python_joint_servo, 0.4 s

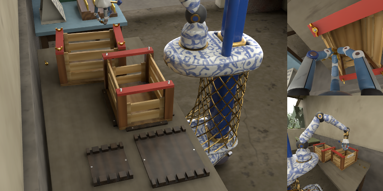R joints 24 28 -6 90 3 61 -65, 496 -239 1049, 1 -1 -100, 83 56 0, 11, tips 0 -12 146, 13 8 146, -11 6 146. Torso joints 579. Base. Camera 805 1665 1953, -22 -77 -59, -96 27 0
arm.servo_j([0.424, 0.490, -0.103, 1.569, 0.048, 1.069, -1.130])
arm.gripper.move(0.011)
arm.move_thumb(0.000, -0.012, 0.146)
arm.move_index(0.013, 0.008, 0.146)
arm.move_middle(-0.011, 0.006, 0.146)
torso.move(0.579)
base.move(0.000, 0.000, 0.000)

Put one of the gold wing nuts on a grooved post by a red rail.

arm.servo_j([0.355, 0.395, 0.066, 1.683, -0.027, 1.058, -1.517])
arm.gripper.move(0.000)
arm.move_thumb(0.000, -0.005, 0.142)
arm.move_index(0.003, 0.001, 0.140)
arm.move_middle(-0.002, 0.002, 0.140)
